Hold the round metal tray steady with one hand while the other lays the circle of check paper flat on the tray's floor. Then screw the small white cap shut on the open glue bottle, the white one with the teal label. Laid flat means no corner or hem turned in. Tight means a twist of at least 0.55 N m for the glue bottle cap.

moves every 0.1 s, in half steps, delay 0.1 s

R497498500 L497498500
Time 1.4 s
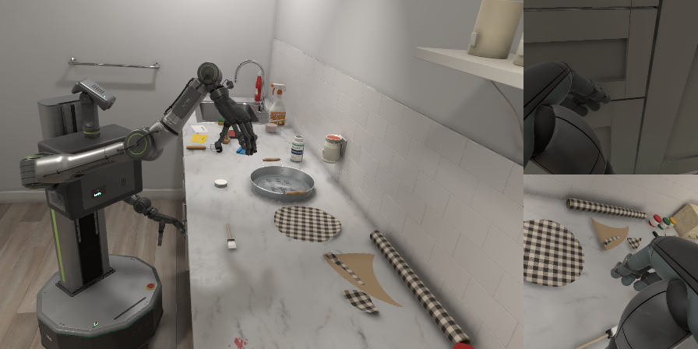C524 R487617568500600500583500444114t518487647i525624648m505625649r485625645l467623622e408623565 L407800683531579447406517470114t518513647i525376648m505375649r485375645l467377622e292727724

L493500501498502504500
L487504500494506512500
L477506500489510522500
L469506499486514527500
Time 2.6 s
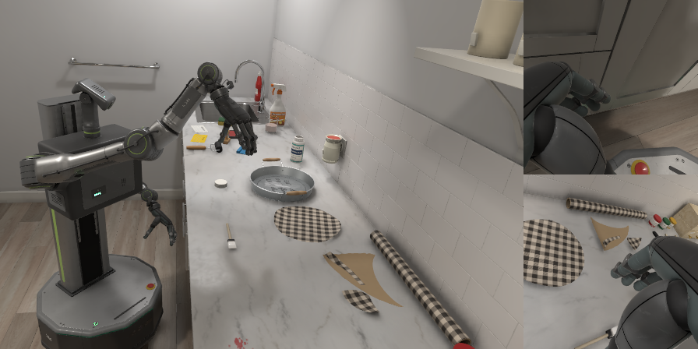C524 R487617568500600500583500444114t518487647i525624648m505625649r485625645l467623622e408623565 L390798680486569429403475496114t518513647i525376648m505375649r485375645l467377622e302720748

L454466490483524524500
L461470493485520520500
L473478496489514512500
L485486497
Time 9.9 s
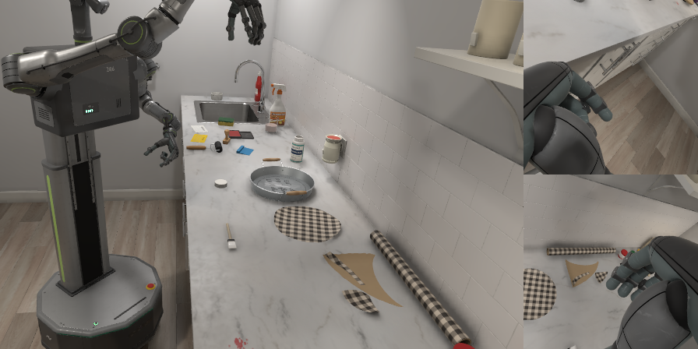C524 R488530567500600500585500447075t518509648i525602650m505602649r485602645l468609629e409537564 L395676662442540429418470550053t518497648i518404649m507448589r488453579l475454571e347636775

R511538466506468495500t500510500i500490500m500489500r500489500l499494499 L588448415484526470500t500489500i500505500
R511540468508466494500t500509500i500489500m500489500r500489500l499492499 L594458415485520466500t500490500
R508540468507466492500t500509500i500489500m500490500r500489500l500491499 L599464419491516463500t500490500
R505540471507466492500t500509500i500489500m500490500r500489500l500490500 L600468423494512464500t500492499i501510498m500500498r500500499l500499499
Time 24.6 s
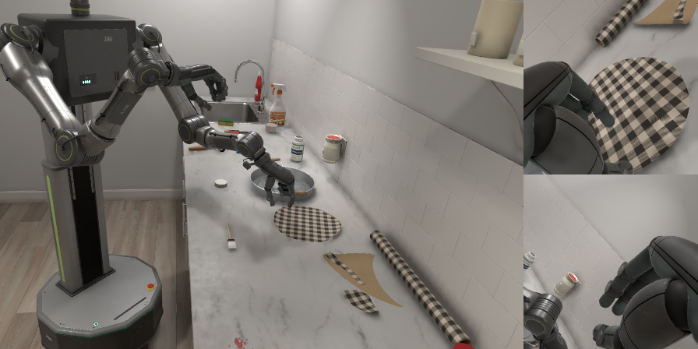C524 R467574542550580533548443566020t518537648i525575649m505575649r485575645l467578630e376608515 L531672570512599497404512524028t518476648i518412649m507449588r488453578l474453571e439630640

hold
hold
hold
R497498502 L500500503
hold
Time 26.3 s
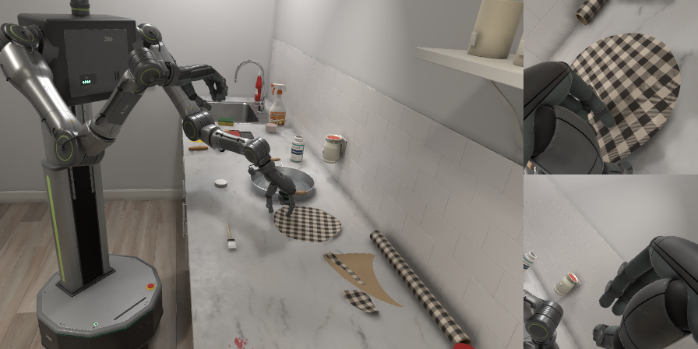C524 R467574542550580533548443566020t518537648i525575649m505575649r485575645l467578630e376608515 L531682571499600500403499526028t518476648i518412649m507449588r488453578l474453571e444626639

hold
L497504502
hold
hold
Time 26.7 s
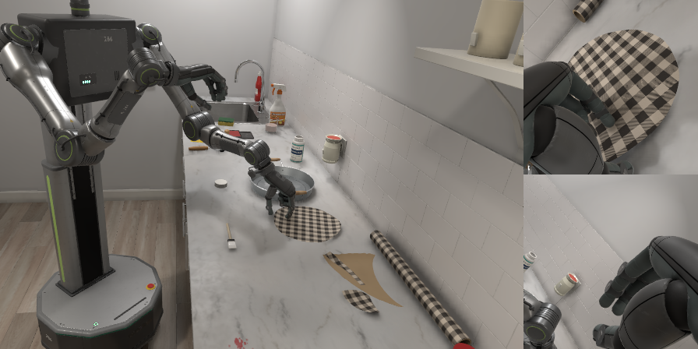C524 R467574542550580533548443566020t518537648i525575649m505575649r485575645l467578630e376608515 L531683571499600500403499526028t518476648i518412649m507449588r488453578l474453571e444626639

hold
hold
L496496501
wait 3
L498500501
L498502501
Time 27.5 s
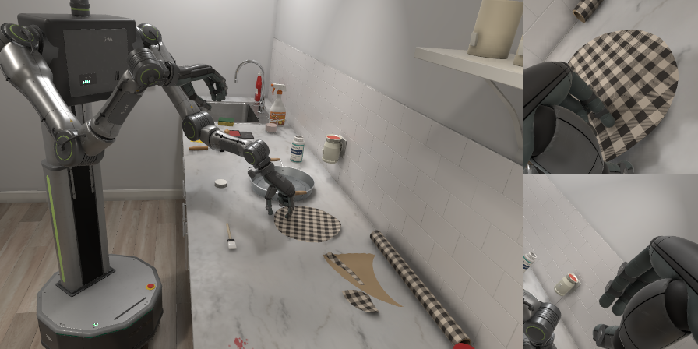C524 R467574542550580533548443566020t518537648i525575649m505575649r485575645l467578630e376608515 L531683571499600500403499526028t518476648i518412649m507449588r488453578l474453571e443626639

L498502501
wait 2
L494502502t500497500i500503500
L492502503t500495500i500505500
L491502505
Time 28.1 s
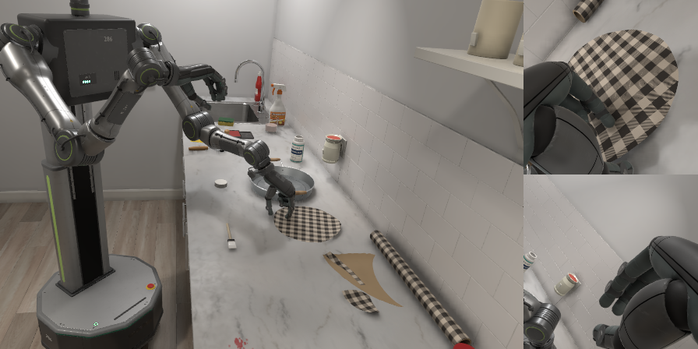C524 R467574542550580533548443566020t518537648i525575649m505575649r485575645l467578630e376608515 L531684571500600500403500526027t518476648i518413649m507449588r488453578l474453571e443626639

L491502505t500496500i500505500
L490502503t500497500i500506500
L490502503t500497500
L490502503t500497500i500507499
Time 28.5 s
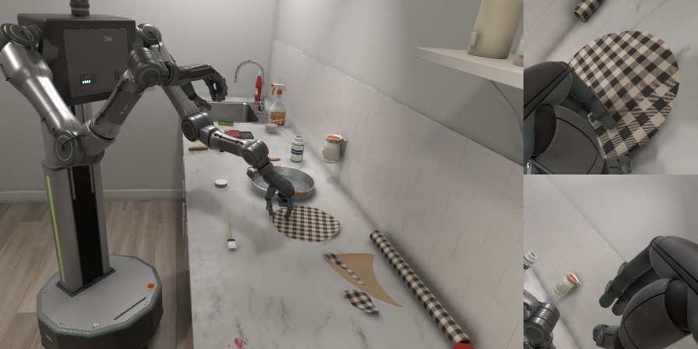C524 R467574542550580533548443566020t518537648i525575649m505575649r485575645l467578630e376608515 L530684571500600500403500526021t518471648i518416650m507449588r488453578l474453571e443627639

L490502503500500500500t500497500i500507499
L488498504497500487500t499497500
L488494504493500475500t499496500i500505500
L488492504490500462500i500504500
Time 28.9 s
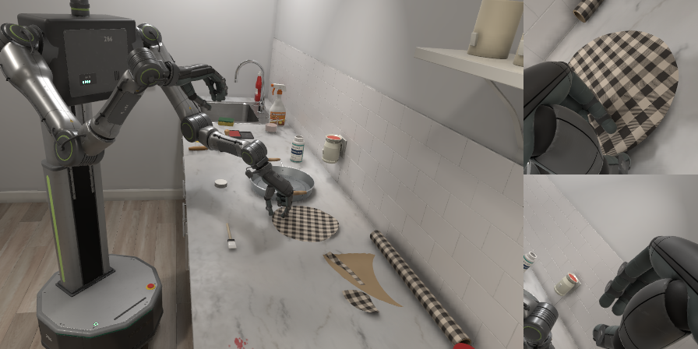C524 R467574542550580533548443566020t518537648i525575649m505575649r485575645l467578630e376608515 L529684571502600499403502526014t518467648i518423649m507449588r488453578l474453571e441629640

L489494506489500457500t500496500i500504500
L490496503488500456500t500496500i500505500
L490498503489500460500t500496500
L491500502493500472500t500496500i501504500
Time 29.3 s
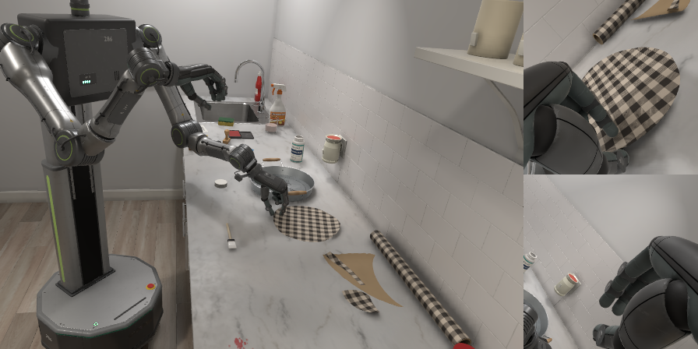C524 R467574542550580533548443567020t518537648i525575649m505575649r485575645l467578630e376608515 L529682572524597494406525525006t518463648i518428649m507449588r488453578l474453571e430638643

R498498501 L496500501496500485500t500496500i500505500
Lt500496500i500505500
Lt500496500i500505500
Lt500496500i501505500
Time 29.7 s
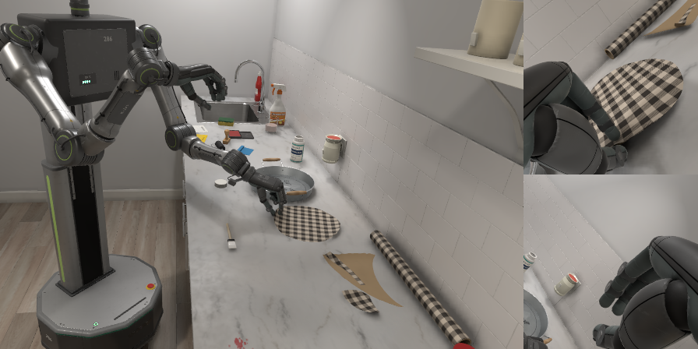C524 R467574542550580533548443566020t518537648i525575649m505575649r485575645l467578630e376608515 L529682571536593490410537524000t518457648i519434649m507449588r488453578l474453571e424642645

Lt500496500i501505499
Lt500496500i501506499
Lt500495500
L497494500499502498500t500494500
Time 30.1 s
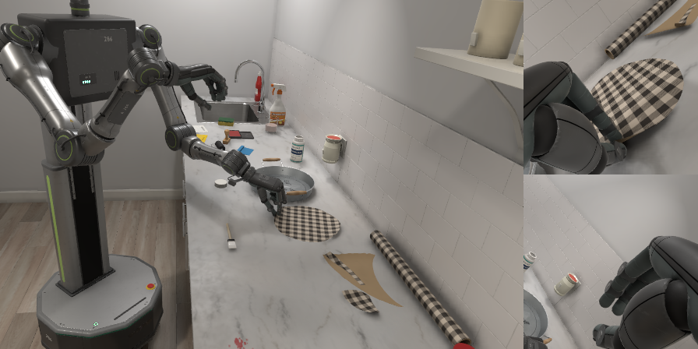C524 R467574542550580533548443566020t518537648i525575649m505575649r485575645l467578630e376608515 L529682571536593490410537524000t518454648i520438650m507449588r488453578l474453571e424642645

L498474488499504496500t500493499
L499450476497508490500t500495498
L500418467494512487500t501490497i502510497m500500498r500499499l501500498
L500400467495516484500t501486495i502514495m500500496r500500496l501500497
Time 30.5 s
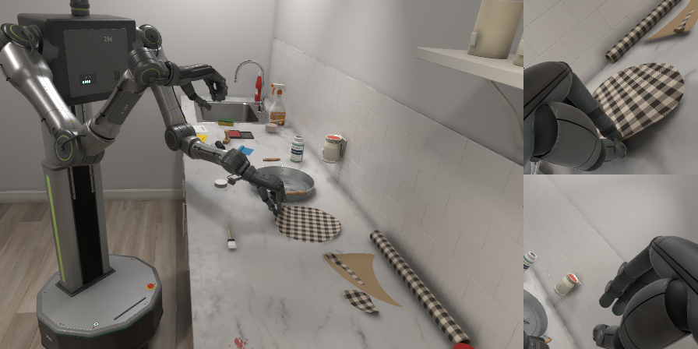C524 R467574542550580533548443566020t518537648i525575649m505575649r485575645l467578630e376608515 L529679570538592489412539525000t518453649i520437650m507449588r488453578l474453571e424642644

L498386478493518485500t501484495i502515495
L497380490494518487500m500500496r500500496l501500497
L497378505493518488500m500500496r500500497l501500497
L497378515494518489500m500500496r500500497
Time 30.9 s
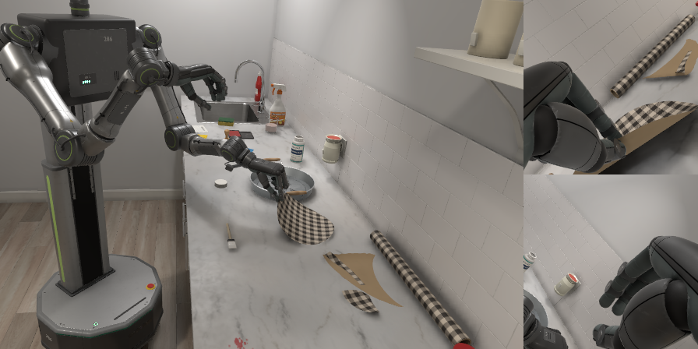C524 R467574542550580533548443566020t518537648i525575649m505575649r485575645l467578630e376608515 L529661565544588482418548532000t518453649i520438650m507448584r488453574l475453568e424641644

L496380521494518489500m500500496r500499497l500500497
L497380522495516491500m500500496r500499497
L496380521494516492500m500500496r500499497l500499497
L497378522494518492500m500499497r499499497
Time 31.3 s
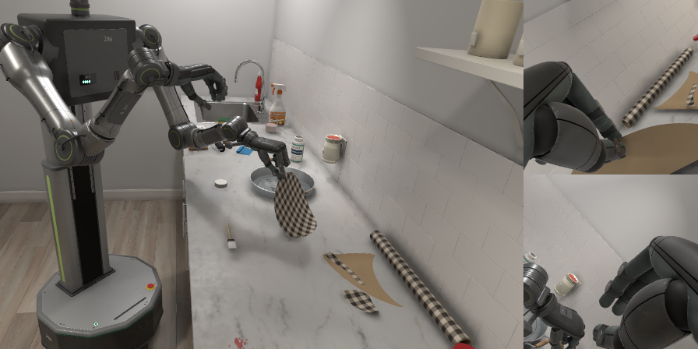C524 R467574542550580533548443566020t518537648i525575649m505575649r485575645l467578630e376608515 L529640567548584474425554539000t518453649i520438650m507448578r489452570l475453564e428641648

L497380525494520492500l500499498
L498380530495520491500m500498498r499498498
L500382538495522491500l500499499
L502384544495524494500r500498499l500499499
